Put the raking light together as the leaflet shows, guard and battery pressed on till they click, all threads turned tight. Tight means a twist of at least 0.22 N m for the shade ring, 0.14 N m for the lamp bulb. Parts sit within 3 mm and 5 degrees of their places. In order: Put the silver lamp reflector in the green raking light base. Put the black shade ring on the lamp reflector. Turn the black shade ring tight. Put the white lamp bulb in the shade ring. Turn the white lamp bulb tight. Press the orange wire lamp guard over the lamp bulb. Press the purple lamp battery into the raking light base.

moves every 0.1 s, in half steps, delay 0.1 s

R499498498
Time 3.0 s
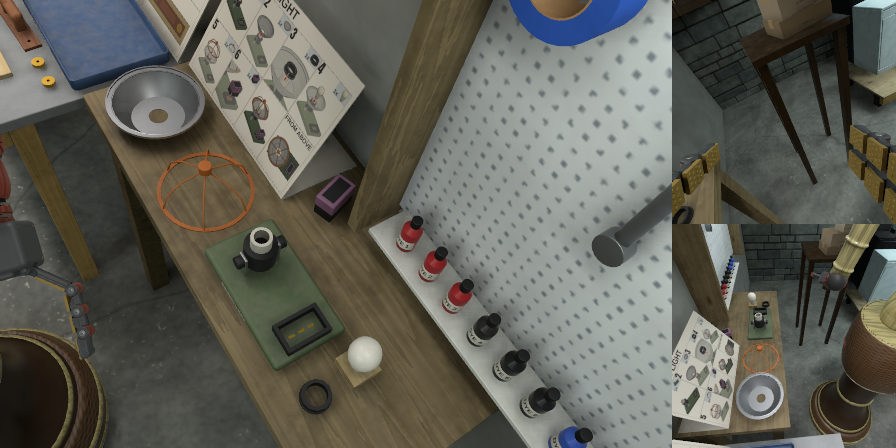C557 R435679300536547419407528475132e376548348

B503499500
B511498500
B521497500
B528496500
B530495499
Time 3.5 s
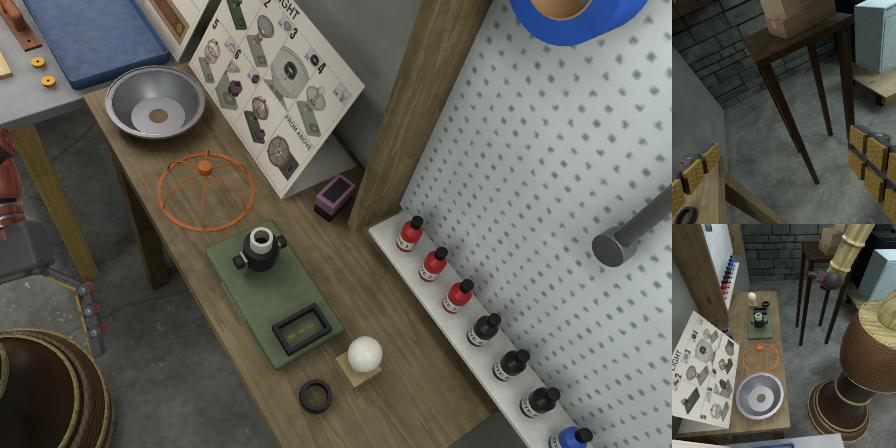C557 R440679301537547419408529475132e381549349

B527495499
B519497500
hold
hold
hold
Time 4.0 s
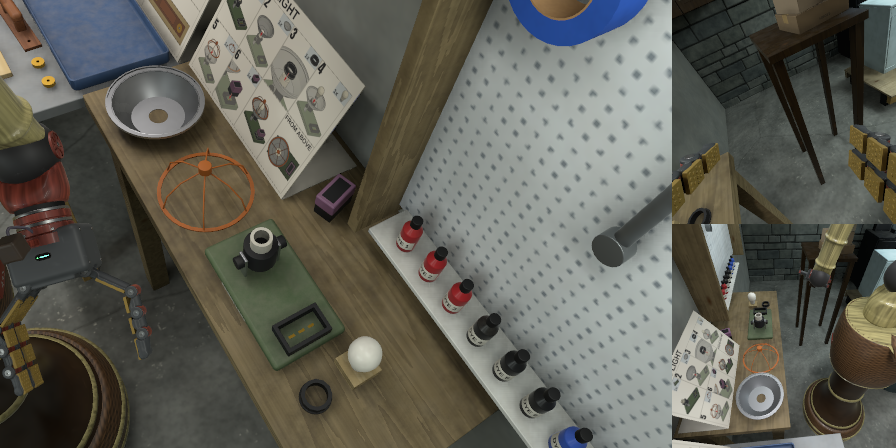C557 R451679301536547419407528475132e391548350

hold
hold
hold
hold
hold
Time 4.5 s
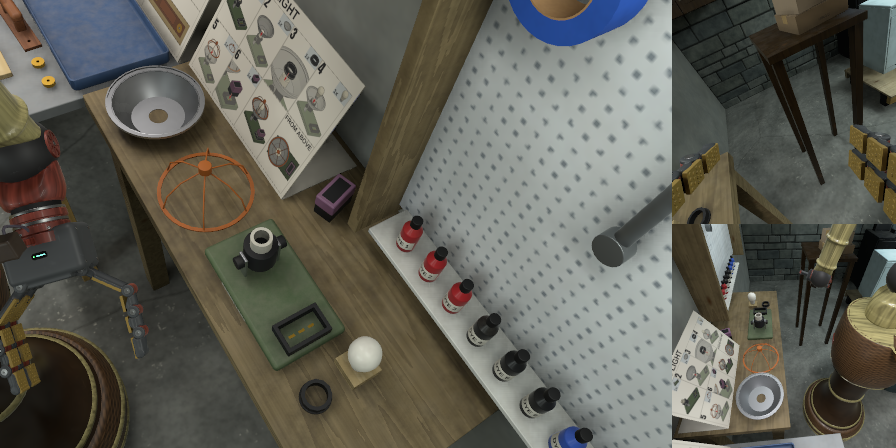C557 R451679302536547419407528475132e392549350

hold
hold
R493502519499496503460
R488506544500490507460
R481512574498472518460
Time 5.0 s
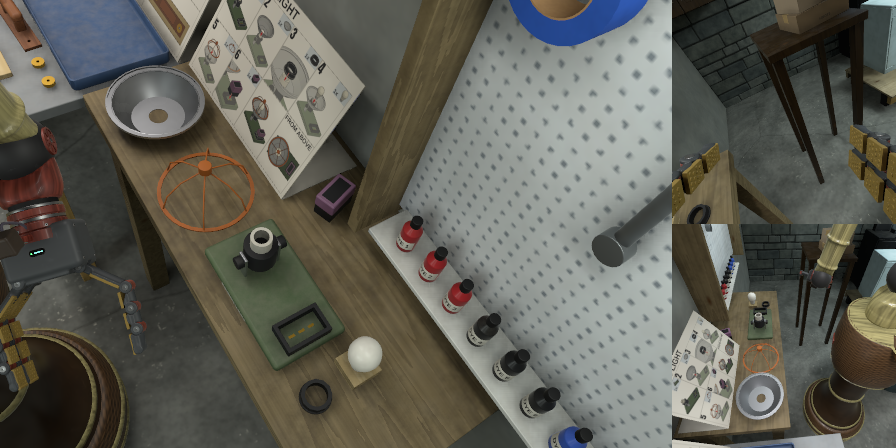C557 R450680304537547420408527473132e392548350

R476516596497454528500
R475518616493438538460
R477520627489430543460
R477522631486424545460
R479524633484422541460
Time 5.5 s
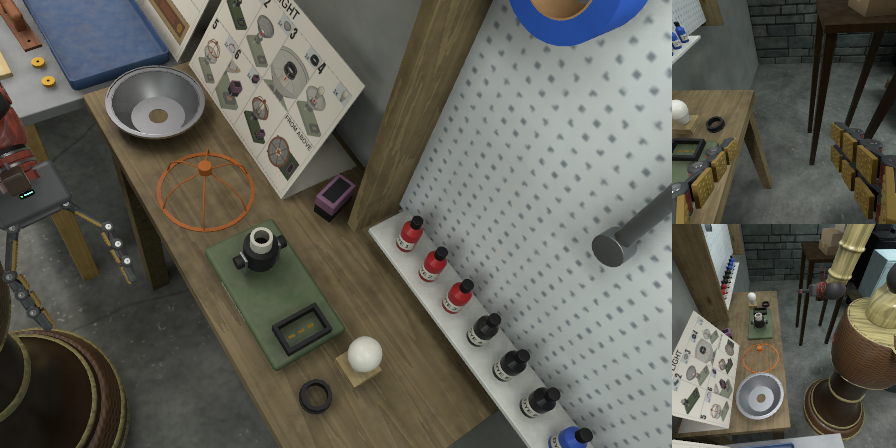C557 R444684332556555438426498432098e385546360

R477526631482420538460
R475526631478420536460
R469528629476418532460
R468530630473418529461
R464534628471416526500
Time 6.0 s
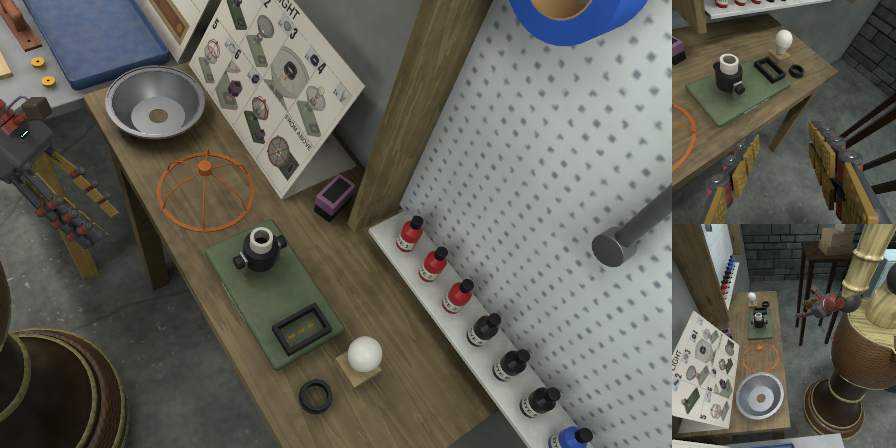C557 R438692366569565470491466406052e378544371

R464534628469416522500
R461538625469416518500
R459542624466414514500
R454546620466414510500
R451550620467414507500
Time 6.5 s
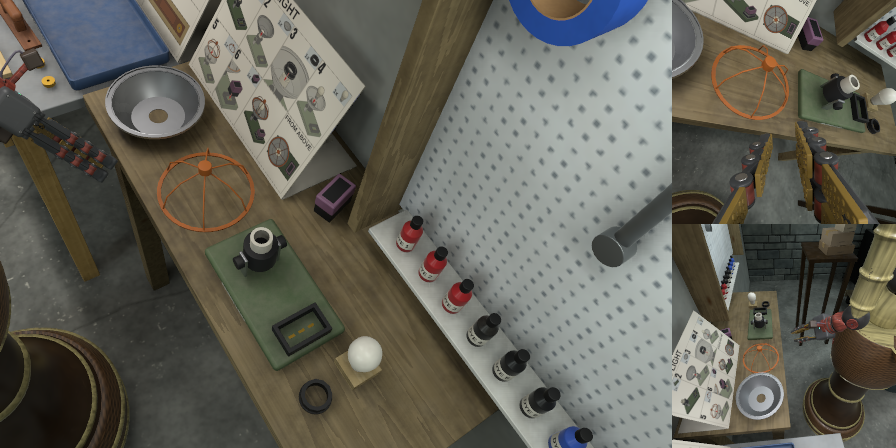C557 R428702399570572500558444440026e375548385

R449552616466412503500
R451554615467412500500
R452554610466416496500
R456552602470422493500
R464546588477436494500
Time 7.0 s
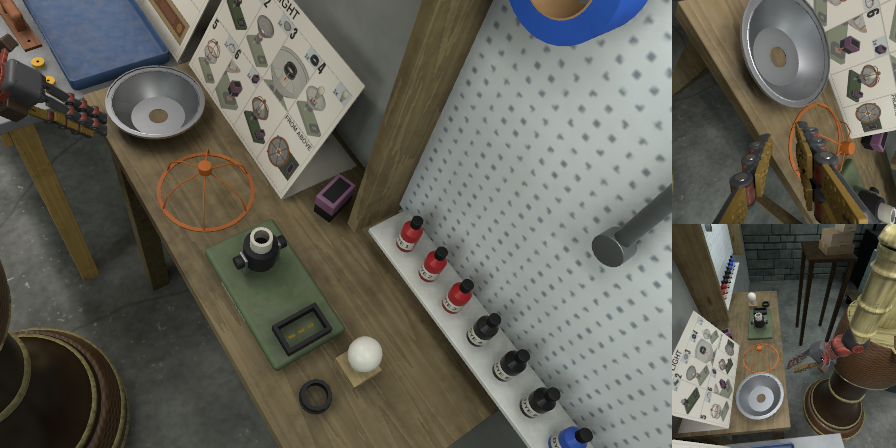C557 R416716428561575525575435512026e372559403

R475540571484452494500
R488530548492472495500
R497520528497486499500
R501510513
R503504505
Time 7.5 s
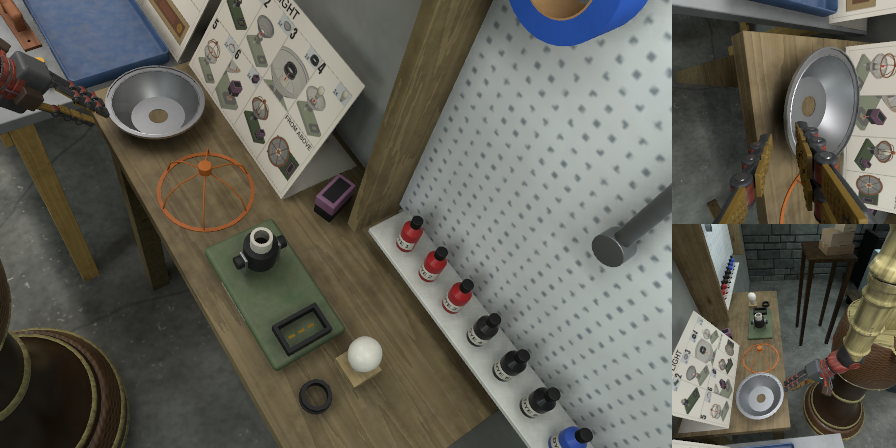C557 R412725442555576534565435540026e372568413

R501502502
hold
hold
hold
hold
hold
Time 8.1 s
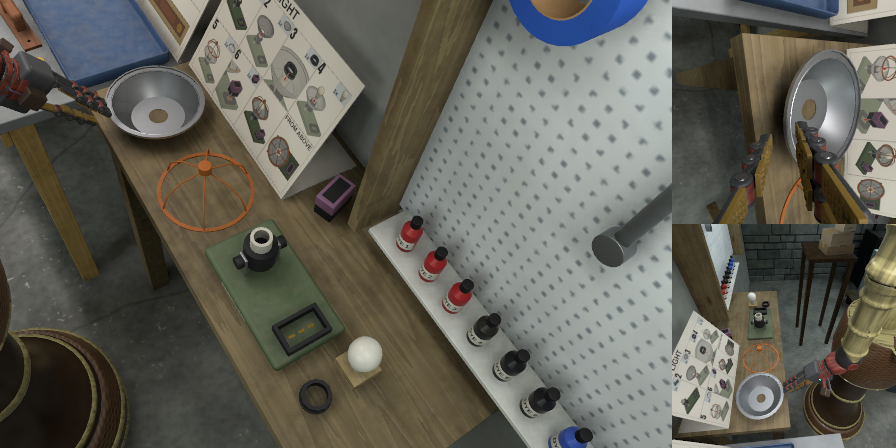C557 R412726443555576534565435540026e372569414

R498494494
hold
R497494495
R498496497
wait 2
R504502507
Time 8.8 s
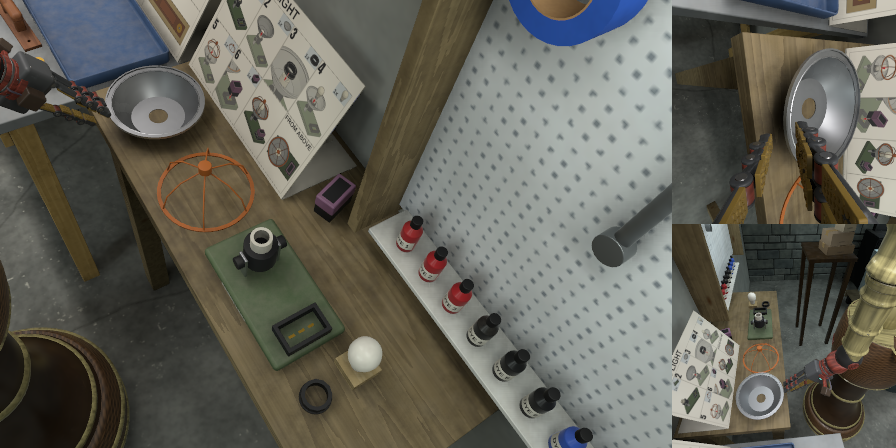C557 R412726443555576534565435540026e372569413

R510506515
R517514522
R520520523
R522526519500498500500
R521526515
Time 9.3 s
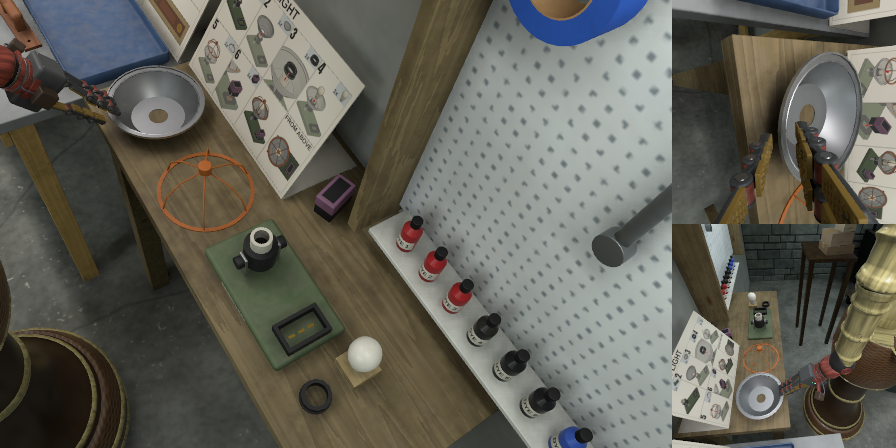C557 R416730448555576534565435540026e375572416

R518524510
R514520507
R510516505
R509510503
hold
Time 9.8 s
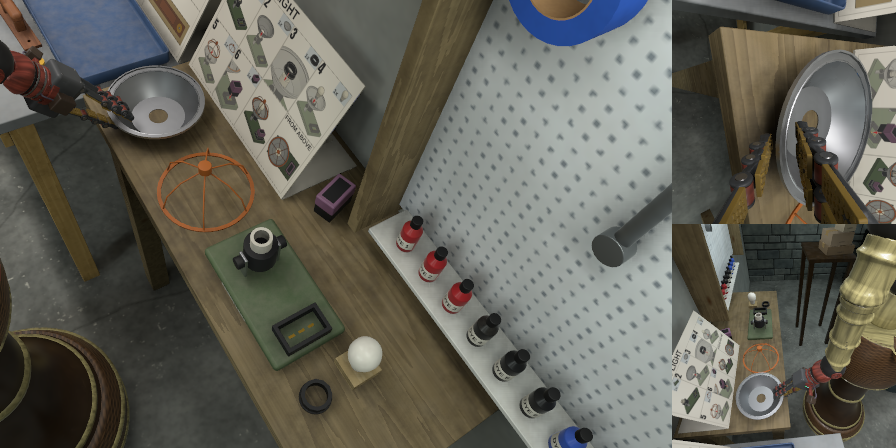C557 R420736451555576534565435541026e379579419

hold
hold
R498498497500500500474
hold
hold
hold
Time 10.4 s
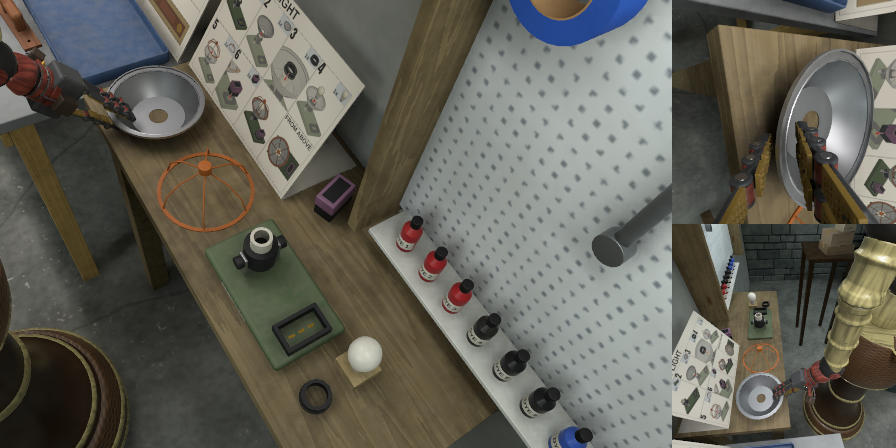C557 R421737451555576534565436541026e380580419

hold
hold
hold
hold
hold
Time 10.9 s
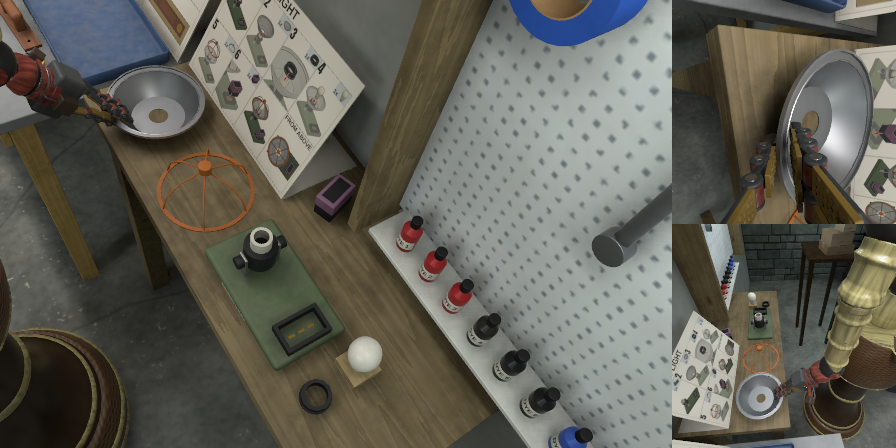C557 R421736451555576534565435541013e380580419

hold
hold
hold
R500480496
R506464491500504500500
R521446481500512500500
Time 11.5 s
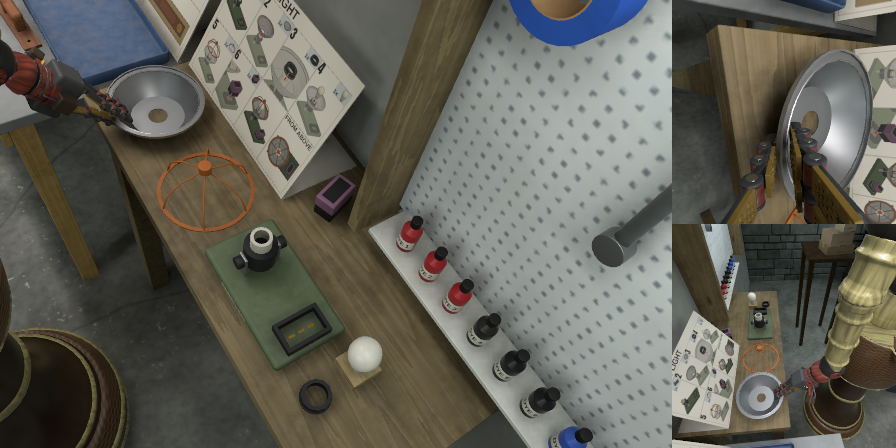C557 R421735451555577534565436541012e380579419

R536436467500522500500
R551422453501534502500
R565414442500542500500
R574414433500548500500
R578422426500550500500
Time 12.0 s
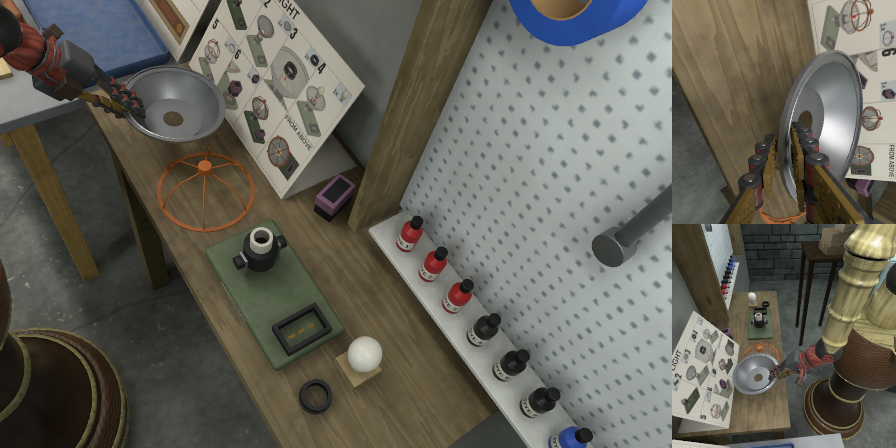C557 R433717440560578519574437523013e382563408

R581432419499550498500
R584442413499548498500
R585454407498548497500
R587462403498550497500
R586470401498550497500
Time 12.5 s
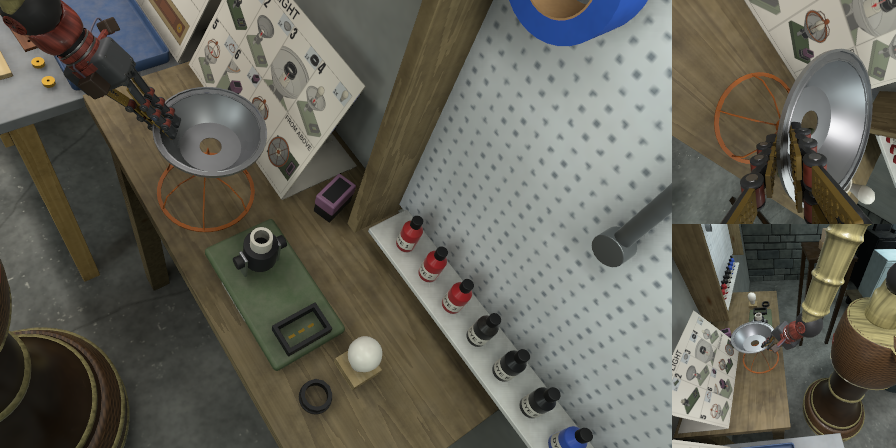C557 R455703419562578493578438490012e390551396

R585476403498548497500
R578482407497544495500
R570486417497540495500
R557492430497532495500
R545498445500522496500
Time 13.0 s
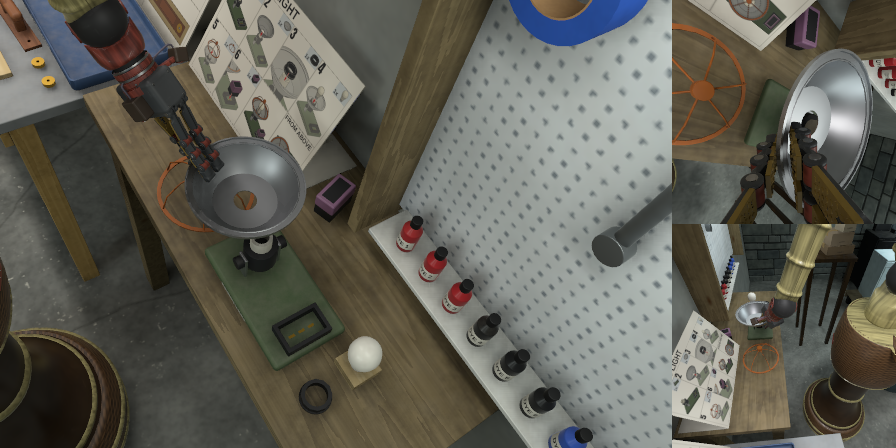C557 R475699397555577469567437462012e403551388

R527506464500512496500
R512508482
R502508492
R500504496
R500500496
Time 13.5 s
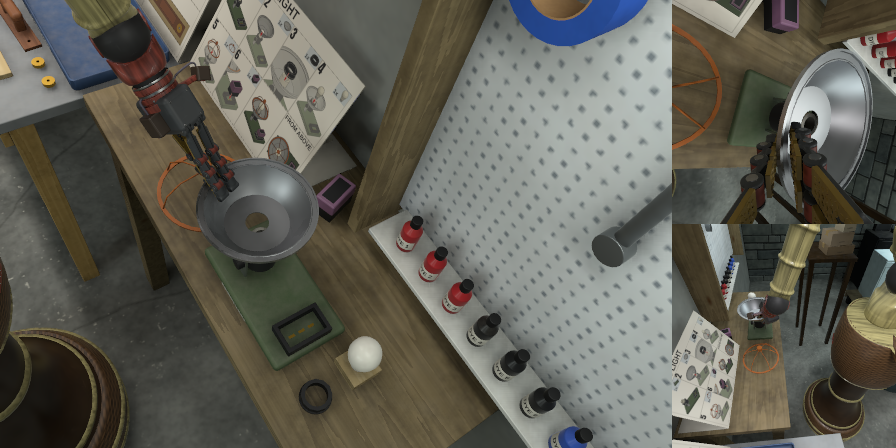C557 R480701390554576464563435457012e408554387

hold
hold
hold
hold
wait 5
R501498494
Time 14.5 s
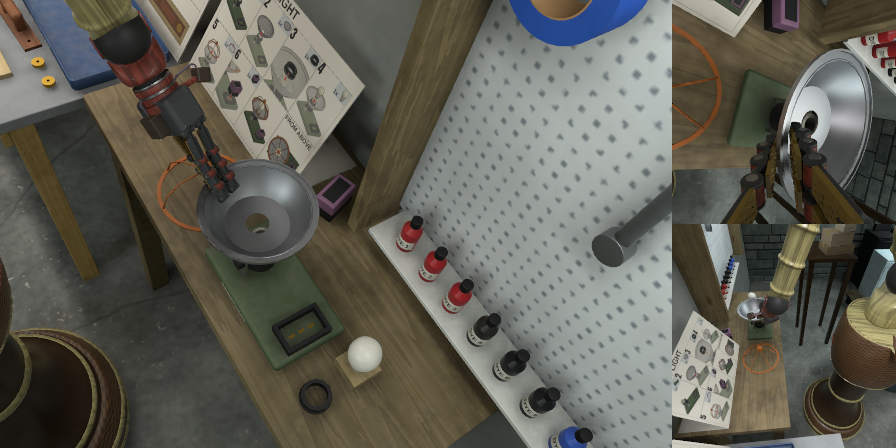C557 R480702390554576464563435457012e409554387

R502500492
R502500489497500499500
R504500488
R504500488
R502502489
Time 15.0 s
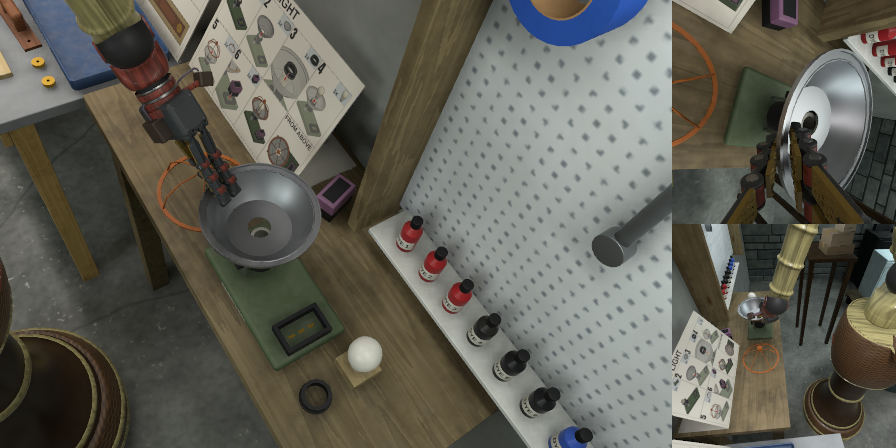C557 R482703389554576464563435458012e410555387

R502500489
R504502488
R502502489
R499506491
R500504496
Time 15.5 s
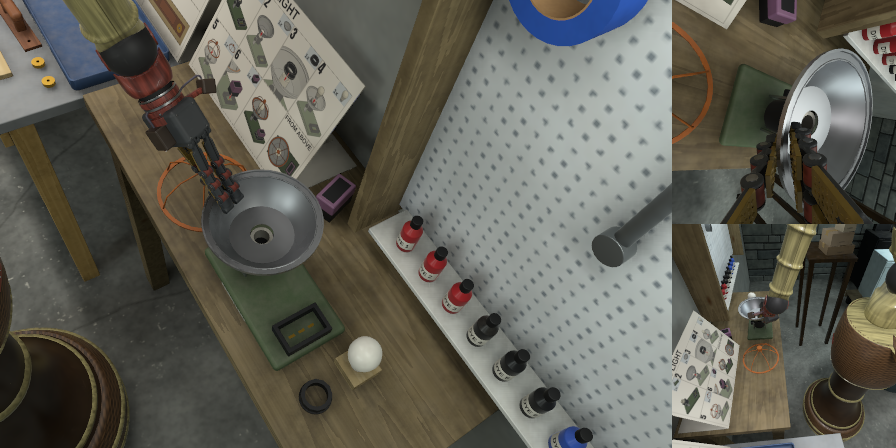C557 R483704386554576464563435458012e412556386

R498502497
R498502497
R496504498
R498508497
R498510497
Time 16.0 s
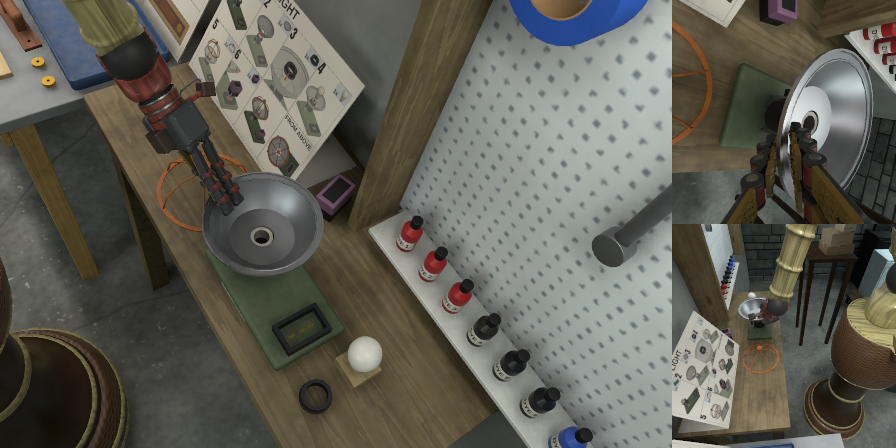C557 R483706386555575463563434459012e412557387

R499496498500500500500
hold
hold
hold
hold
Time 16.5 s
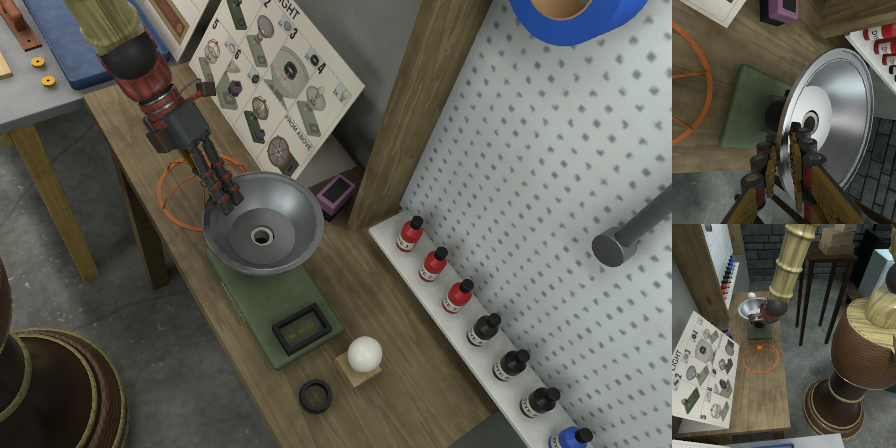C557 R483706387555575463563434459012e412557387

hold
R498496497501500502500
R498494494502500503500
R497492492503500505500
R496494493
R497498495501500502500
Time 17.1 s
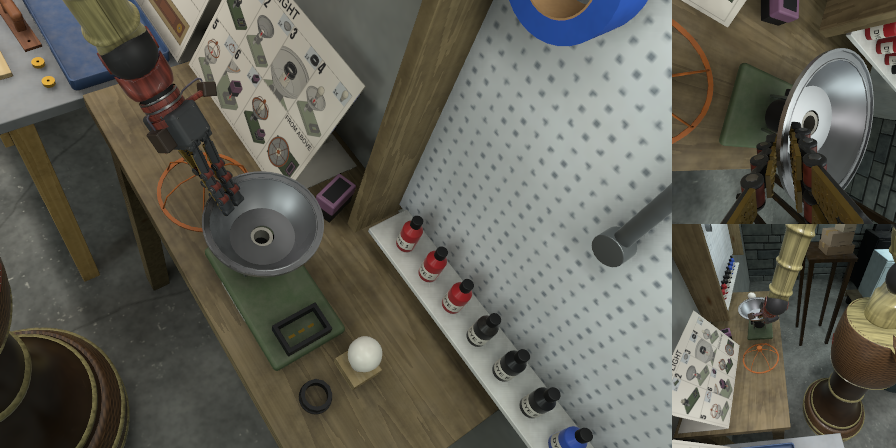C557 R483705386553577464564436458012e412556386

R498502497
R499504498
R498506497
R498508497
R498508497
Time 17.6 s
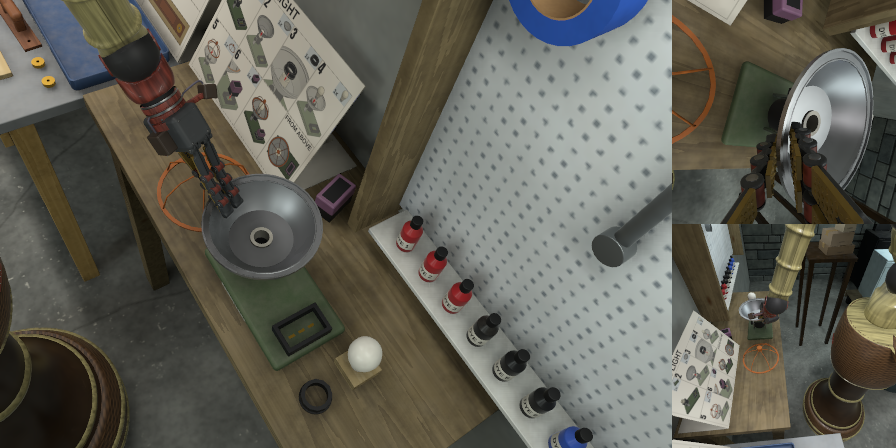C557 R483707386552577464565437458012e413557386

R499508498
R497506499
R496508498
R498506497
R498508497
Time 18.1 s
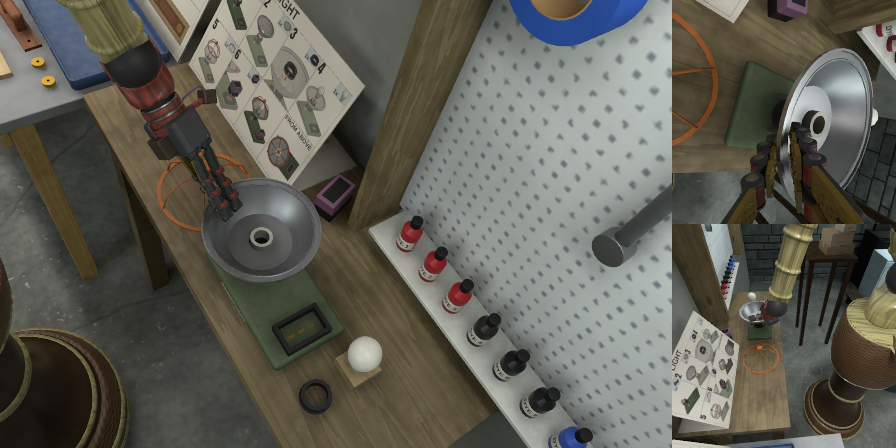C557 R483710386552577464565436458012e414559387

R499506498
R498506497
hold
hold
hold
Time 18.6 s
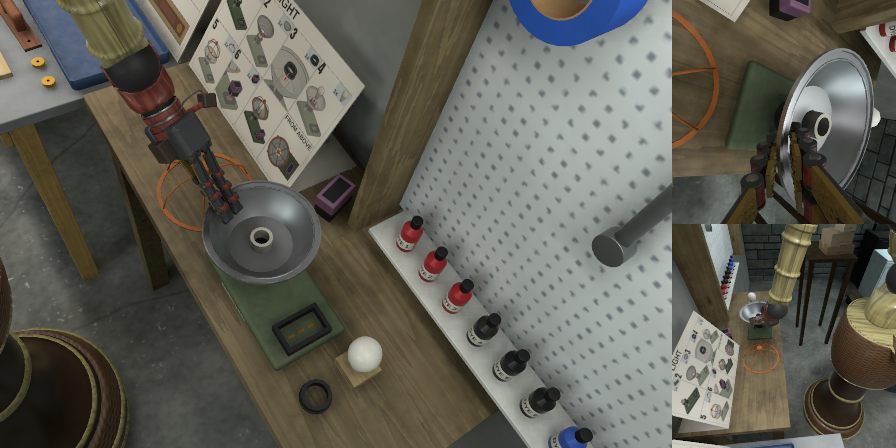C557 R483712386553576464564436459012e415561388

R498500497502502503516
hold
R498500497501500502500
R498498497
hold
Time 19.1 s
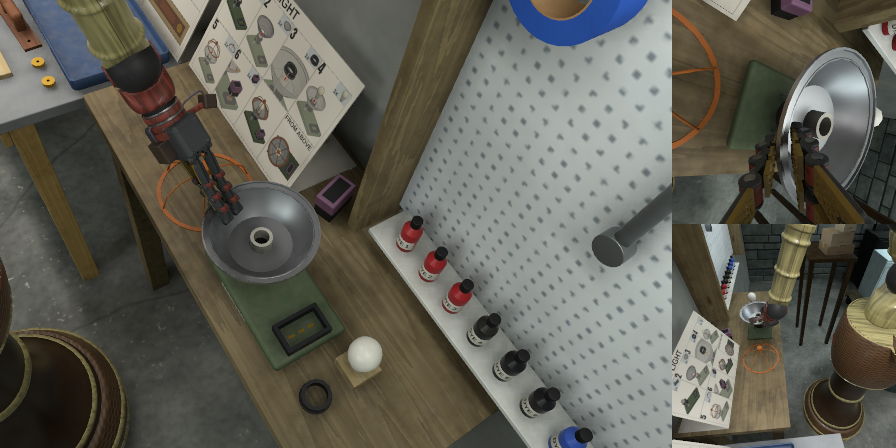C557 R483712386552577464565436458018e416561388

hold
hold
hold
R489484505
R479470511
R474458515
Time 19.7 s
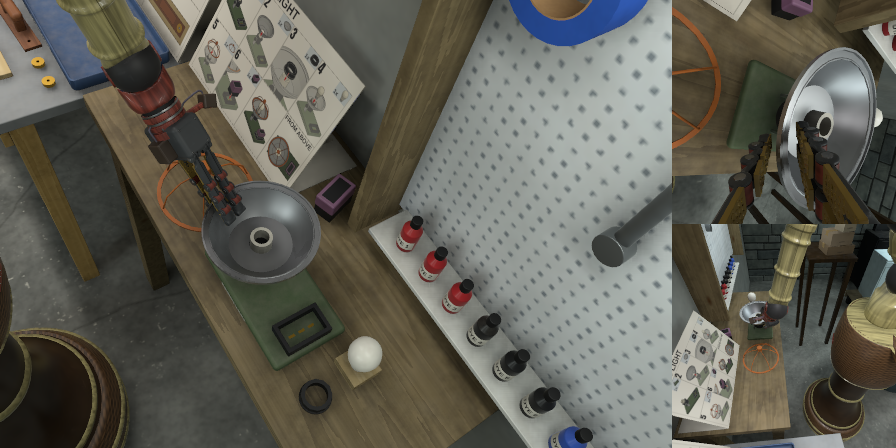C557 R482711386552577464565437458028e415560388

R475458513
R479458509500502500500
R486458500503508498500
R499450477510522493500
R515442453521540489500
